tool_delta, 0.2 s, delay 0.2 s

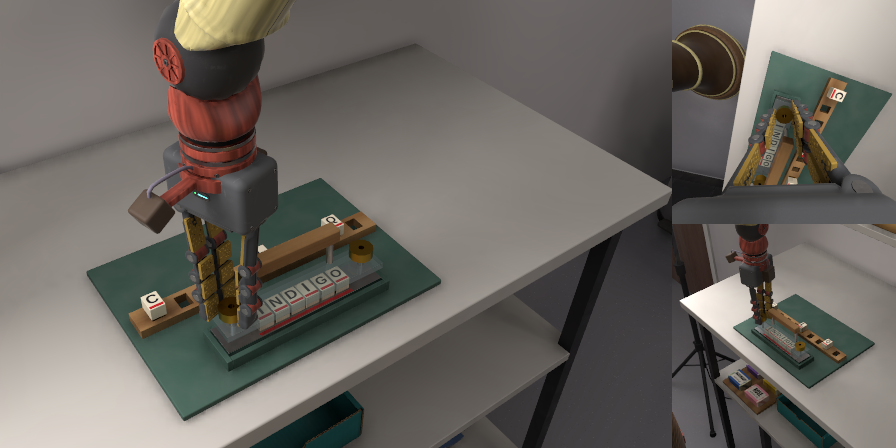R -88 522 506, 0 100 0, -83 0 55, 26. Camera 597, 2 64 77, 100 -3 0

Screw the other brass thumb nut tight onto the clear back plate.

R500501500500500542515
